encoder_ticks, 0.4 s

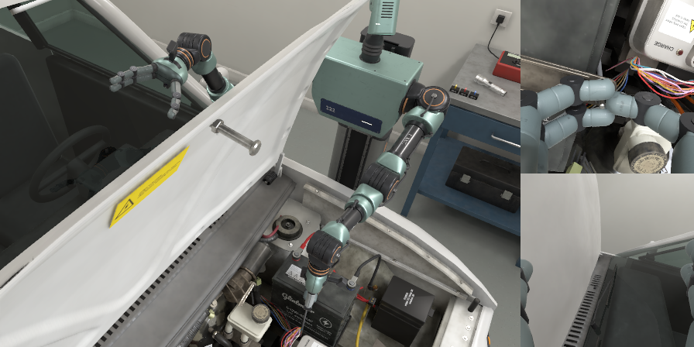R joints 79 10 72 21 -67 67, 797 -276 1474, 98 16 -7, 18 -95 26, 126, tips 0 -75 146, 12 74 147, -12 74 147. L joints 62 -6 34 -3 -92 -159, 705 176 908, 8 0 -100, 96 27 7, 0, tips 0 8 129, 12 -3 130, -12 -1 128. Torso joints 709. Camera 1393 377 2059, -63 -36 -69, -53 84 5
2950,2162,2872,2289,1290,2807,126,0,-75,146,12,74,147,-12,74,147,2758,1981,2436,2015,1002,234,0,0,8,129,12,-3,130,-12,-1,128,709

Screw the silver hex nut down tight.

2950,2163,2874,2289,1289,2807,126,0,-75,146,12,74,147,-12,74,147,2755,1978,2439,2014,998,163,0,0,4,127,12,-2,129,-12,-3,129,709
